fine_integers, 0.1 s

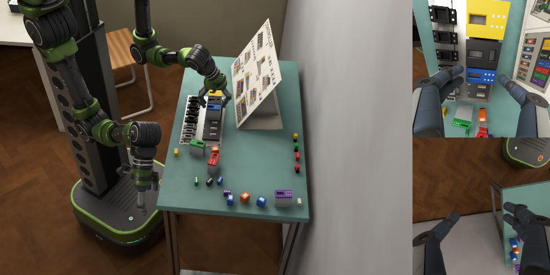R 513 -356 150, 3 1 -100, -39 92 -1, 78, tips 0 -48 146, 12 47 147, -12 47 147. L 418 193 89, -2 -1 -100, 89 46 -2, 61, tips 0 39 144, 12 -39 146, -12 -39 146. Base. Camera 1104 -943 1303, -37 58 -73, 84 54 1
51337,-35554,14976,-6106,30477,-13,7811,0,-4808,14561,1151,4712,14651,-1152,4714,14651,41796,19317,8938,-16286,-26763,343,6108,0,3903,14448,1152,-3915,14648,-1152,-3915,14639,0,0,0

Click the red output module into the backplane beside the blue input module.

52503,-27016,14009,-5513,30269,179,7752,0,-4779,14563,1151,4677,14651,-1152,4678,14651,41472,22369,13885,-14883,-27615,232,6341,0,4082,14525,1152,-4032,14648,-1151,-4031,14639,10,16,2
